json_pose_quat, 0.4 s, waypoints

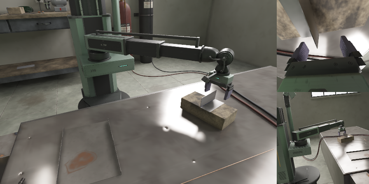R 669 460 550, 0 0 -100, -97 -25 0, 94. Camera 1192 -172 960, -82 32 -48, 38 92 -3
{"arm": {"position": [0.669, 0.460, 0.550], "rotation": [0.002, 0.790, -0.614, 0.000], "gripper": 0.094}}

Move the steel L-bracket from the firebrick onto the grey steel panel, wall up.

{"arm": {"position": [0.683, 0.429, 0.551], "gripper": 0.054}}
